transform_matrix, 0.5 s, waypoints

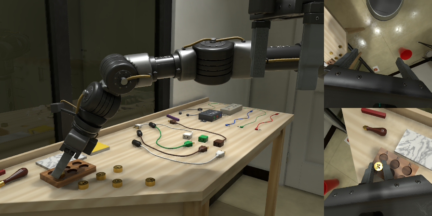R 826 -321 34, 53 -4 -85, -7 -100 0, 24. L 458 4 311, 0 0 -100, 0 100 0, 110. Camera 672 362 351, -15 -96 -23, -99 15 2
right matrix: 0.848 -0.069 0.525 0.826 -0.058 -0.998 -0.038 -0.321 0.527 0.002 -0.850 0.034; gripper: 0.024
left matrix: -1.000 -0.001 -0.001 0.458 -0.001 1.000 0.000 0.004 0.001 0.000 -1.000 0.311; gripper: 0.110

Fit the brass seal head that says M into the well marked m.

right matrix: 0.845 -0.070 0.530 0.826 -0.061 -0.998 -0.034 -0.320 0.531 -0.003 -0.847 0.030; gripper: 0.019
left matrix: -1.000 -0.001 0.000 0.457 -0.001 1.000 0.000 0.004 0.000 0.000 -1.000 0.311
